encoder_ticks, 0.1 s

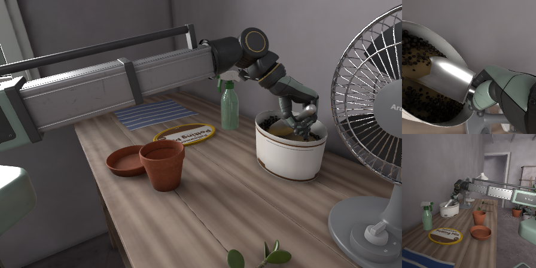R joints -39 97 159 141 -29 -66 13, 717 425 123, 15 -34 -93, 92 40 0, 0, tips 17 54 118, 21 63 128, 5 35 114, -8 25 98. Torso joints 545. Camera 644 -182 390, -25 88 -41, 97 24 -6
1606,3149,159,141,1715,1299,2193,0,17,54,118,21,63,128,5,35,114,-8,25,98,545

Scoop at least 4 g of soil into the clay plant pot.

1605,3149,159,141,1714,1298,2194,0,18,59,116,21,62,128,5,32,111,-8,25,98,545
